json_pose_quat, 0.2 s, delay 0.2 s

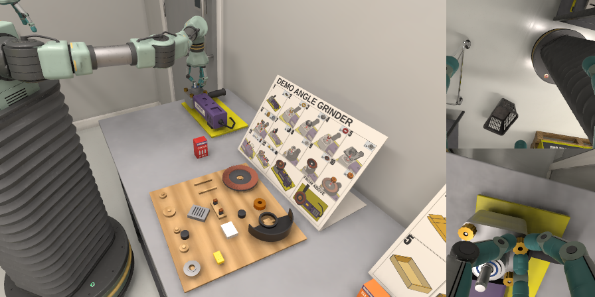R 596 -470 102, 0 0 -100, 52 -86 0, 13, tips 0 -14 146, 12 6 146, -13 8 146. L 392 226 338, 0 0 -100, 0 -100 0, 142, tips 0 82 147, 71 -41 147, -71 -41 147. Base. Camera -517 -955 663, 75 25 -61, 32 -95 0
{"right": {"position": [0.596, -0.470, 0.102], "rotation": [0.001, -0.963, -0.268, 0.000], "gripper": 0.013, "thumb": [0.000, -0.014, 0.146], "index": [0.012, 0.006, 0.146], "middle": [-0.013, 0.008, 0.146]}, "left": {"position": [0.392, 0.226, 0.338], "rotation": [0.000, 1.000, 0.000, -0.001], "gripper": 0.142, "thumb": [0.000, 0.082, 0.147], "index": [0.071, -0.041, 0.147], "middle": [-0.071, -0.041, 0.147]}, "base": [0.000, 0.000, 0.000]}

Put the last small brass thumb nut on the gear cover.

{"right": {"position": [0.595, -0.470, 0.097], "gripper": 0.000, "thumb": [-0.001, 0.003, 0.137], "index": [-0.009, -0.005, 0.132], "middle": [0.008, -0.005, 0.132]}}
